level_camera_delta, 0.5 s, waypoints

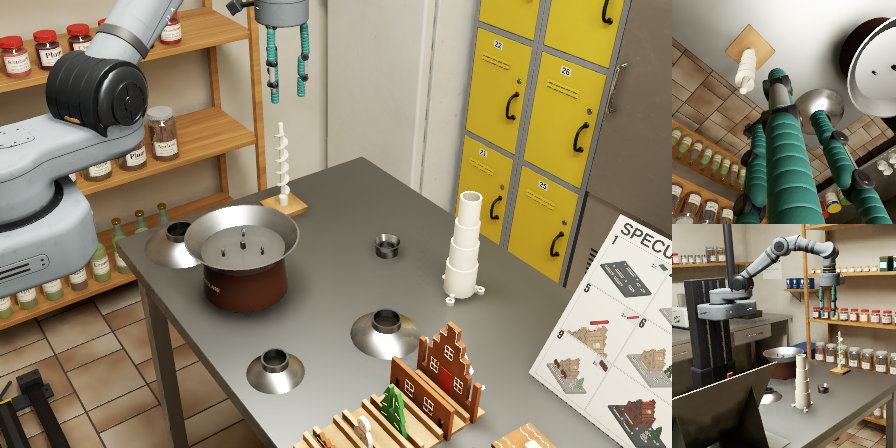R -98 557 1299, -1 100 -1, 57 0 -82, 52. Base. Camera 1748, 0 56 83, 100 -1 0

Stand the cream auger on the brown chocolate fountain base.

R492556545501500500493 B500500500
